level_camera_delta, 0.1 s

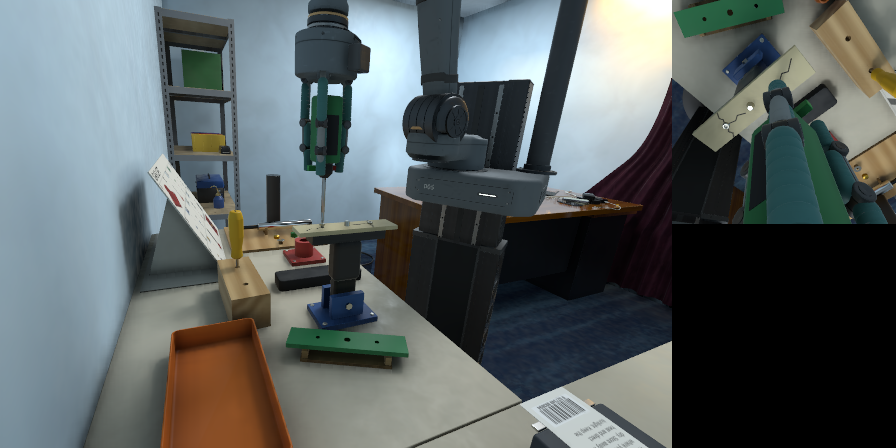R -20 62 568, 0 100 0, -90 0 -44, 48. Base. Camera 1169, 1 28 96, 100 -5 0

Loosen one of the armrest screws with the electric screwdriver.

R500497500500500499491 B500500500
